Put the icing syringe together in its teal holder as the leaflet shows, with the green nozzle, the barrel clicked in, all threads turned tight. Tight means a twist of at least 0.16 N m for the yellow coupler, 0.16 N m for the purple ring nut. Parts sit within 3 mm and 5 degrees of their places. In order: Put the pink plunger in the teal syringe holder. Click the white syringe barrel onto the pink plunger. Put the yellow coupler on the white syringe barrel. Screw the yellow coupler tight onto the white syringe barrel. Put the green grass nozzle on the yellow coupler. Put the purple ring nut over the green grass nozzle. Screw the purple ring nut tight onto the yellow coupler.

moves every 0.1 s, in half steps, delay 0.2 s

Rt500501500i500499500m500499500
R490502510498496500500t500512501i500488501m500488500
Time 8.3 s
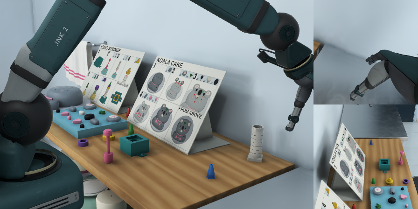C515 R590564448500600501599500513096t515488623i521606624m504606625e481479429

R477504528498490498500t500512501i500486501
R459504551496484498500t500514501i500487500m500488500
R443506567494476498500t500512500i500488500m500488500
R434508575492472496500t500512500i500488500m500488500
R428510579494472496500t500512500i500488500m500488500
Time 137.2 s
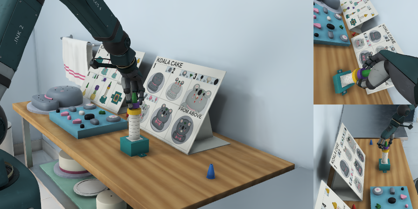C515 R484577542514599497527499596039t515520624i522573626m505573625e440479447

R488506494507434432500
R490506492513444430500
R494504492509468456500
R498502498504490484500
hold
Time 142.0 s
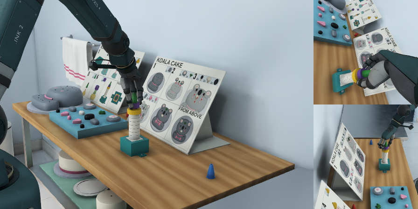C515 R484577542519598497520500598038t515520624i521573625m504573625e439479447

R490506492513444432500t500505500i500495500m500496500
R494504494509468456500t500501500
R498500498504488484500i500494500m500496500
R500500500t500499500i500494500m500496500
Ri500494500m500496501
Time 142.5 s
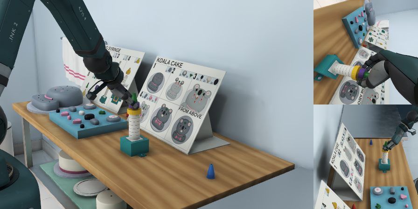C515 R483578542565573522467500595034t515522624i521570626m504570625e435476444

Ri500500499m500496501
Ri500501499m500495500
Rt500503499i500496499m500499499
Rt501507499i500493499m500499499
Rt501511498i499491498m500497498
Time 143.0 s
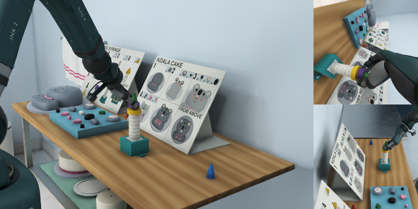C515 R483578542565572523467500594031t515521624i521566625m504566626e435476444

R500500498500502504500t501512498i499491498m500496498
R504500502494516522500
R506498504489530540500m500496499
R508496506489538548500
R508496504493542548500
R508498504497546546500
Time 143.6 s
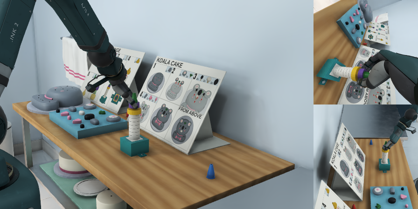C515 R483578542552585511481499598029t514522624i521566626m504565625e436477445

R508498502501548542500
R508498500505550540500
R508498500509552538500
R508498498513552536500
R508498496515552534500
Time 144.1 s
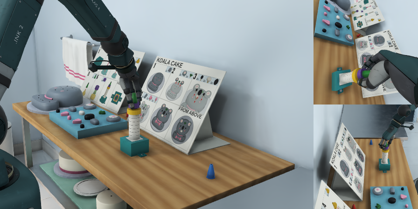C515 R483578542514599496526500597028t513522624i521565626m504565625e439479447

R508500496519552532500
R506500494523552530500t504511498m500497499
R506500492527552529500
R504502492531550527500
R504502492535548525500
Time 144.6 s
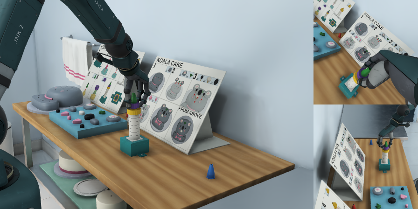C515 R484577542485598514569500573028t514522624i521565626m504565625e440479446

R502504490539546525500
R500508490543542525500
R500508490542536521500t503509499i500494499m500497500
R498508494526520513500t501503500i500498500m500498500
R498506500502502502500t500499500i500501500m499500500
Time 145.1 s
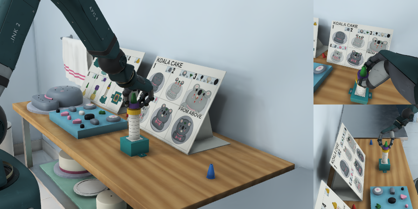C515 R485577541478580555592499538030t514521624i521565626m504567625e439477443

R496504508470478487500t500497500i500503500m499502500
R496500512443454473500t500496500i500505500m499504500
R494498514439438463500
R494494514447430459500t501501500i500506499m500504500
R492494510457426457500t501503500i500504499
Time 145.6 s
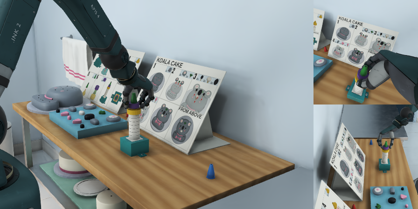C515 R485578542479591535584499554037t513517625i521569626m504570625e440477443

R490496508465422453500t501503500
R488500504475422450500t501502500
R486500502483424446500
R488500498491424442500
R488504496497428436500
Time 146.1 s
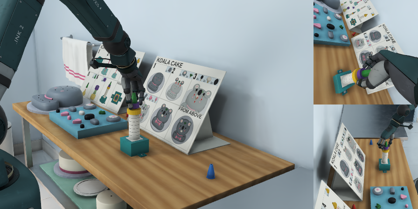C515 R484577542513599497527499596039t515520625i521574625m504573625e440479447

R488506492507434432500
R490506492513446432500
R492504494511468456500
R496502498504488484500
hold
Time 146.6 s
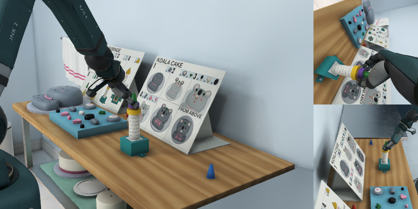C515 R483578542563574521469500595038t515520625i521574625m504573625e436477444

hold
R504498502494514520500
R506496506491526536500t500506500i500496500m500496500
R504496504493520528500
Rt500501500i500496500m500496500
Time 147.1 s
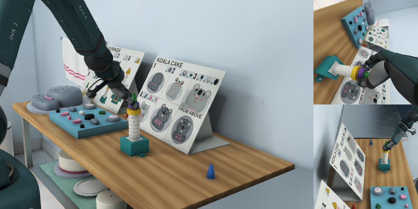C515 R483578542562576520470500595038t515520625i521574625m504573625e436476444

R500498500i500496500m500496500
Ri500496500m500496500
Ri500498500m500495500
Rt501504499m501500500
Rt501508498i500497499m500500499
Rt501512498i500495499m500499499
Rt501512498i500494499m500497499
R500500500498502504500m500496499
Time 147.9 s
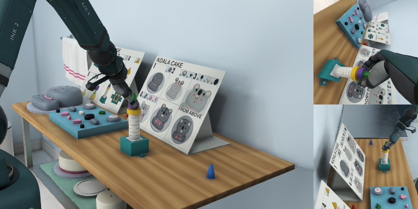C515 R483577542554584512479500598030t515523624i521568625m504567625e436477445

R504500502496516518500i499493498
R506500504497530534500
R508498504497540540500
R508498504499542540500
R508498502503544536500
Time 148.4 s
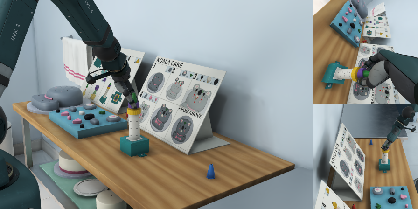C515 R483577542540592503494499600028t514524624i521567625m504566625e437477446

R508498502507544534500
R508500500509546534500
R508500500511548532500
R508500498513548530500
R508500496517546528500
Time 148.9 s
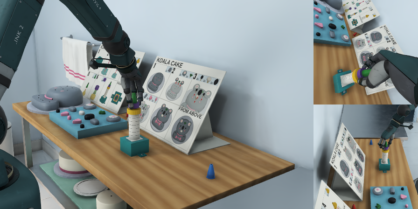C515 R484577542506600498536500593028t514524624i521568625m504566625e439479447

R506500496521546528500
R506500494523546528500
R506502494525544526500
R504502494524540522500t502508499i500495499m500499500
R504500494516524514500t501503500i500498500
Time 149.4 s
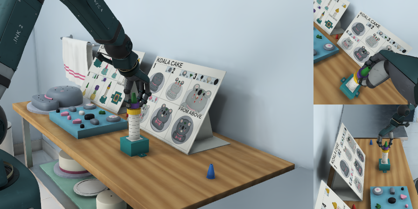C515 R484577542483597518572500569028t514524624i521568625m504566625e440478446

R502500498502502500500t500499500i500501500m500501500
R498500506480468480500t500497500i500503500m500503500
R494498510463438465500t500496500i500504500m500504500
R490498508463424455500
R490498506471420451500t500499500m500503500
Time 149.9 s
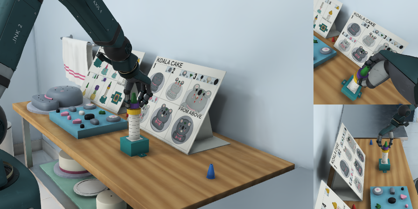C515 R484577542484597517571499571033t514521625i521570625m504568625e440478445

R488498502479420444500m500503500
R486502500487420440500t501501500i500501500
R486504496495424436500
R488504494501434436500t501507500i500495500m500496500
R492502494503462460500
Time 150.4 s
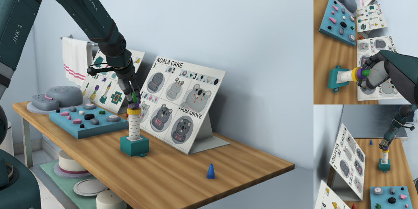C515 R483577542533594500503499600038t514520625i521573625m504573625e438478447

R496502498502486486500t501506500i500495500m500496500
R500500500t500501500i500500499m500496501
R500500500500500500500m500495500
Rt500504499i500497500m501500500
Rt501509498i500494500m501500499
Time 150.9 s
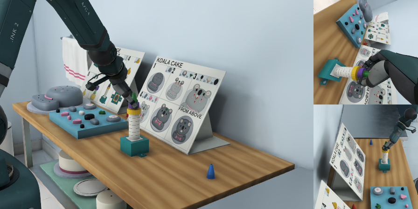C515 R483577542554584512479500598031t515523625i521570625m504568626e436477445

Rt501511498i500493499m500499499
R500500500500502504500t501510498
R504500502496516518500m500497499
R506500504495530534500t501509498
R508500506497540540500
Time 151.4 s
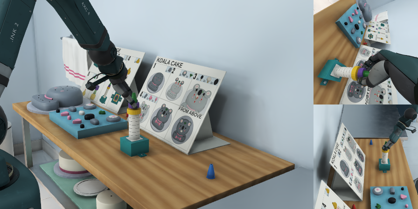C515 R483577542552585510481500598029t515525625i522569625m504568625e436477445

R508498504499542540500
R508498502503544536500t503510498i499494499
R508500502507546534500t503511498
R508498500509546534500
R508500500511546532500i499493498
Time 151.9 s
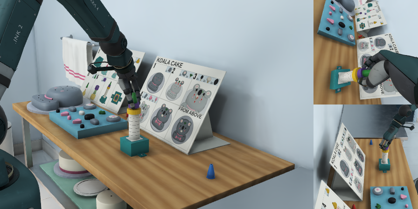C515 R483577542519598497519500598028t514525624i522569626m504567625e439479447

R508500498513546530500t504512497i499492498
R508500496517548530500
R508500496521548528500
R506500494523546526500
R506500494525544526500
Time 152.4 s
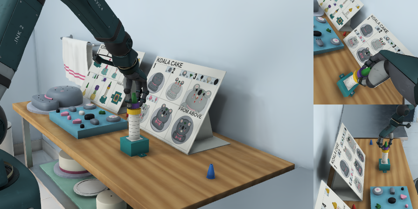C515 R484578542490599507560500580028t515525624i521569626m504567625e440479447

R506500494524540524500t502509499i500494499
R504500496516524514500t501503500i500498500m500499500
R500500500502500500500t500499500i500501500m500501500
R498500506480466480500t500497500i500504500m500503500
R494498510463438465500t500496500i500504500m500505500
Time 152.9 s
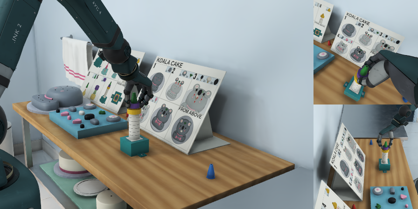C515 R484577542479593530581500558030t515524625i521569626m504568625e440477444

R492498508463424455500
R490498504471420451500i500502500
R488498502479420444500
R486502500487420440500
R486504496495424436500t500500499
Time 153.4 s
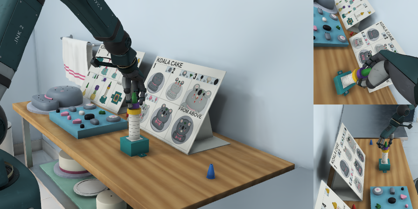C515 R484577542509600498533499594038t515520625i521573626m504573625e440479447

R488504494501434436500
R492502494503460458500i500499500
Rm500501500
hold
hold
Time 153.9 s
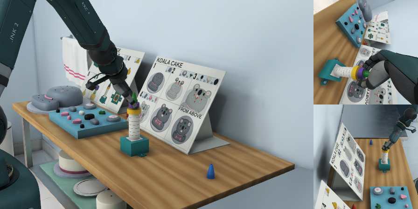C515 R483577542554584512479500598038t515520624i521573626m504573625e436477445

R498500500502494492500
R498502500504488484500t500504500i500493499m500495500
R498502500504490488500
Rm500495500
Rt500498500i500501500m500495500
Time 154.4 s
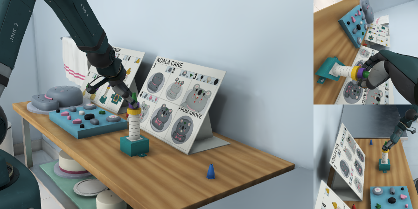C515 R483578542559579516473500596034t515522624i521570625m504571625e436477445

R500498498500500500500i500501500m500495500
Rt501502500i500498500m500501500
Rt501507499i500495499m500499499
hold
R502500500500502502500t500504499
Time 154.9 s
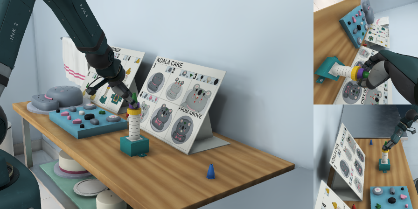C515 R483577542559579517473500596032t515522624i521568625m504568626e436477444

R504500502496516520500t500505499
R506498506493530536500t500506499i499496499m500498499
R508498506493538544500t501507499
R508498504495542542500
R508498504501546540500t502507499i500496499m500498500
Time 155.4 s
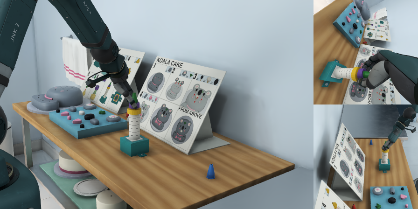C515 R483577542546589506488499599030t514523624i521567625m504567625e437477445

R508498502505548538500
R508498500507548536500t502507499i500495499
R508500500509548534500t502508499
R508500498513548532500m500498499
R508500496517550532500t503508499
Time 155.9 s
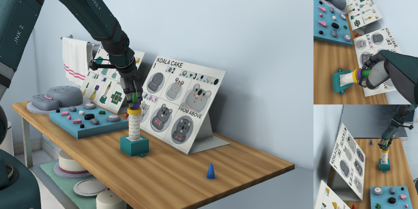C515 R483577542510599497531500595029t514523624i521567625m504567625e439479448

R508500496519550530500i499494499
R506500494523548528500m500497500
R506502494527548525500t502508499
R506502492529546527500t502509498
R504502490533544525500t503510498i500493498
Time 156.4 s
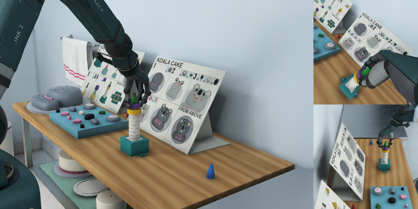C515 R484577542484597516570500571029t514524624i521567625m504567625e440479446

R504504490532540523500t503508499i500495499m500497499
R502504492520524514500t501503500i500499500m500498500
R500504498504506504500t500499500i500502500m499500500
R500504500t500497500i500504500m500502500
Rt500496500i500505500m500504500
